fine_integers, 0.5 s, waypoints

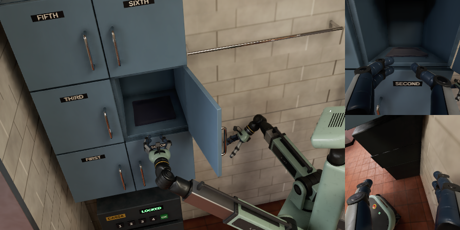R 554 -271 811, 49 58 -65, 63 -75 -20, 126, tips 0 -75 146, 12 74 147, -12 74 147. L 659 230 1245, 71 -70 0, -70 -71 -5, 35, tips 0 27 146, 12 -26 147, -12 -26 146. Camera -144 1094 2299, 49 -61 -62, -82 -57 -9
55361,-27095,81070,-23921,-7445,-9649,12610,0,-7488,14559,1151,7361,14675,-1152,7361,14675,65928,23033,124513,17647,-7756,17963,3528,0,2671,14568,1151,-2559,14652,-1152,-2574,14634

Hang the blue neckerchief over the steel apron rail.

55383,-27148,81099,-23864,-7437,-9706,12610,0,-7487,14559,1151,7361,14675,-1152,7361,14675,65221,22836,127140,16622,-8783,17010,3528,0,2689,14565,1152,-2560,14646,-1151,-2576,14629
